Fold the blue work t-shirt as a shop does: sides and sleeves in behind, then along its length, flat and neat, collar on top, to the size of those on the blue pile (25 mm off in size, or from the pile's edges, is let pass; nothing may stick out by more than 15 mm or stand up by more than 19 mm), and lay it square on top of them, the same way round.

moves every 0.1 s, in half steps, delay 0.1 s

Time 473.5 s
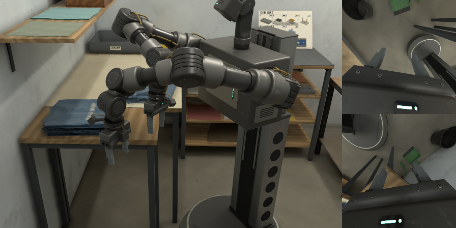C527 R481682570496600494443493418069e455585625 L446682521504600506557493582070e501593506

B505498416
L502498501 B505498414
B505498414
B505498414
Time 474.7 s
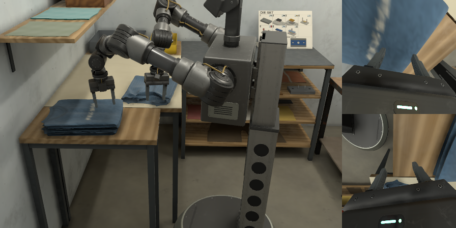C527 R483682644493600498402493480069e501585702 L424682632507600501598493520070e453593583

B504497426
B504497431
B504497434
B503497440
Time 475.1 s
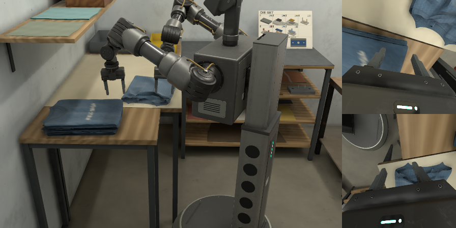C527 R493682663493600500400493501069e522585715 L433682664507600500600493499070e451593609

B503497444
L499498497 B503497448
B503497453
R498500499 B503497459
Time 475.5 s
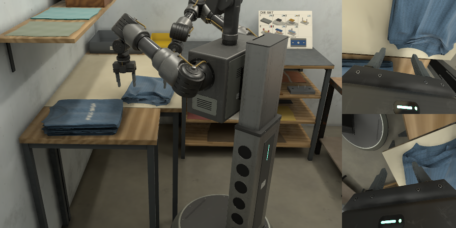C527 R504682675493600501402493517069e540585721 L444682685507600499598493483070e454592627

L499500497 B502497465
B502497472
B502497477
B502497483
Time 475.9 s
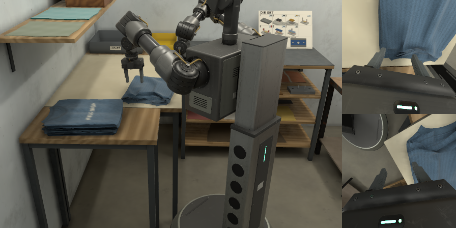C527 R511682682493600502404493527069e550585724 L453682697507600498596493474070e456592638

R498500499 L498500499 B501497490
hold
hold
hold
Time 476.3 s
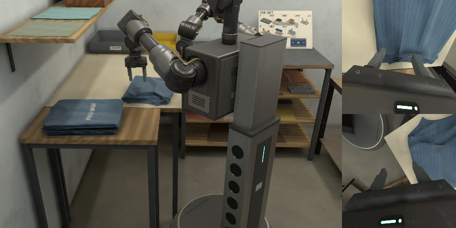C527 R512682683493600502405493529069e552585724 L455682700507600498596493471070e456592640

hold
R499500502500500500497 L498500499500500500496 B500500500
R488504501 L487504498
R477506502499498502500 L478506496498498499500
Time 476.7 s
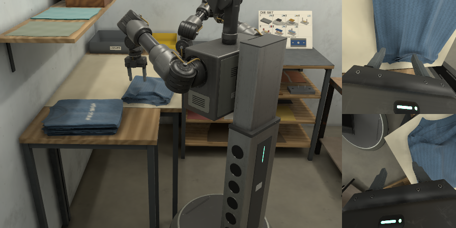C527 R512682683493600502405493529068e551586724 L454682700507600498596493471066e456592640

R471510501 L469510496496498498500
R468512502496498503500 L469512496496498498500e495524506
R470514503496496503500 L469514496496498500500e495528506
R470514503496496503500 L469516494e496530509
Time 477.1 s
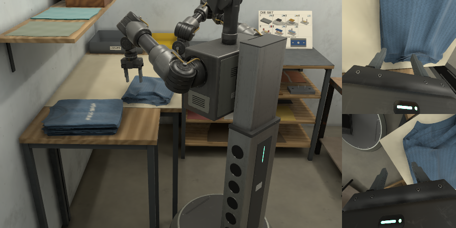C527 R506684684492600500404492528066e549589724 L448684699508600496596492473066e455597641

R472516502498496504500 L471518495496498500500e498530508
R475518501498498504500 L474520494e501530512
R477520502496498503500 L478520496496498500500e506526512
R479522501496498503500 L481522498496498500500
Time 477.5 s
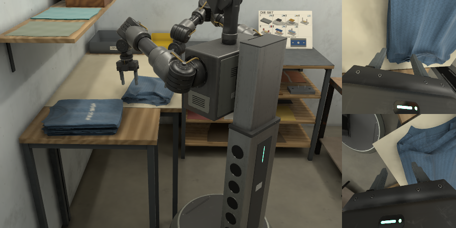C527 R500688684490599498404491526066e547593724 L443688698508599494596491474066e455602643

R484524501498496504500 L484522497496498500500
R487522500498496504500 L487524496496498498500
R489522499496496503500 L490524497496498498500
R493524501 L494524499
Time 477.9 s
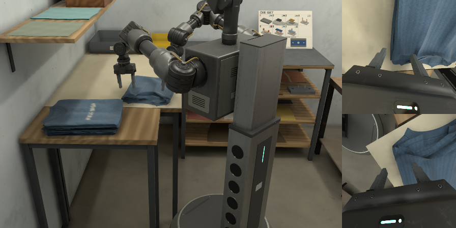C527 R497692684488599496403489524066e545597725 L439692698509599491596489476066e457607645

R496524500498498504500 L496524498497498501500
R498522499 L496522498497496501500
R499520497499498502500 L498520499498498499500
R500520500 L500522500
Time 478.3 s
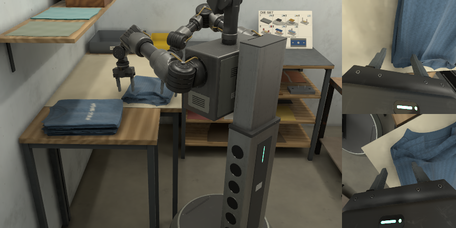C527 R496697684487599495403488523066e545601726 L438697698509599489597489478066e458612647

R500520500 L500520500
R500518500 L500518500
R500514500 L500514500
R500510500 L500510500
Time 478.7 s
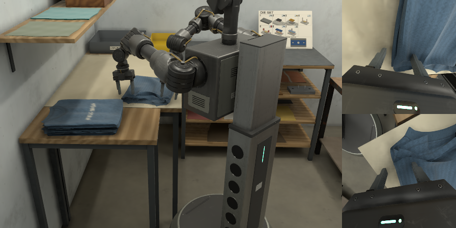C527 R496701684487599494403488522066e544604727 L439701698510599489597488478066e458614647

R500506500 L500504500
L500502500
hold
hold
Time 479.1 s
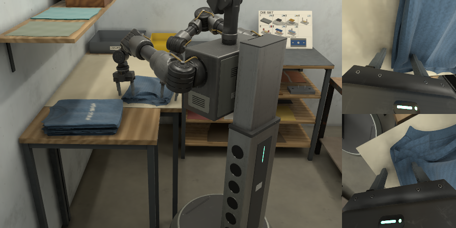C527 R496702685486599494403488522066e544605727 L439702698510599489597488478066e458615647

R500502500 L500502500
R500506500499500502500 L500508500
R500506500501500503500 L501512498499500502500
R500504500500500504500 L501510498
R498502499500500504496 L503510499
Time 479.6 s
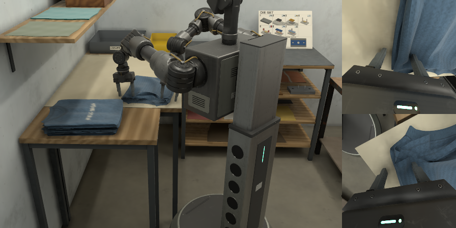C527 R496703685484599495403486522066e544605727 L439703698509599489597489478066e458615647

R496504500501500503500 L503508499499500497500
R493504501501500503494 L503508499499500497496
L505508498
R495504502499500502496 L506508496499500497491
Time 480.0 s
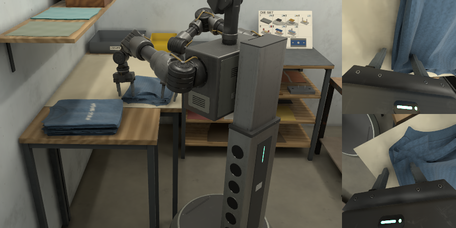C527 R496703684483598495404484522059e545606727 L439703698509599489597489478064e458616647

R493504501501500503500 L508508497497500496500
R495502502 L505506498
R495504502
hold
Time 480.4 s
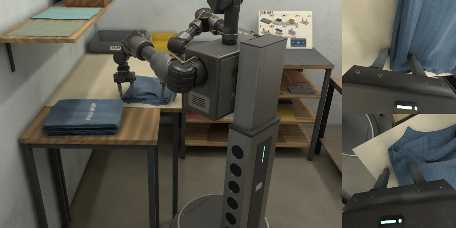C527 R495703685482598495404483522055e544606727 L439703697510599489597488478058e458616648

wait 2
R496504503499500502496 L503508499499502497496
R495504502501500503500 L505508498498502495500
R492504503501500503493 L507508499498502495493
L505508498498500495500
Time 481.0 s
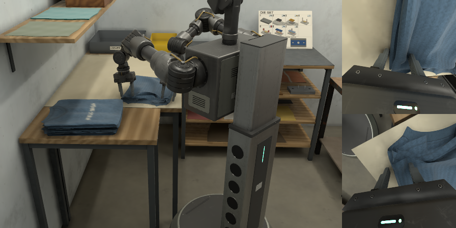C527 R494703685481598496404482522048e544606727 L440703697512599488596486478051e458616648

R495502502499500502496 L505508498498500495495
R495502502501500503500 L508508497
R495504502501500503497 L508508497498502495496
R493504501501500503500 L511508496
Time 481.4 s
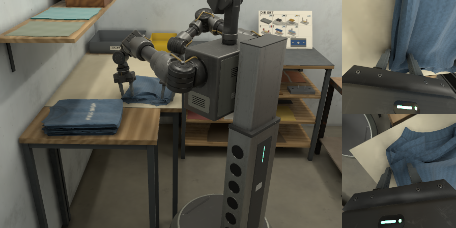C527 R493703685479598496404481522041e544606727 L441703697514598488596484478043e458616648

R495502502501500503496 L508506497498500495495
R492504503500500504500 L510506498498500495500
R495504502500500504497 L508506497498500495497
R495502502 L510508498498500495500
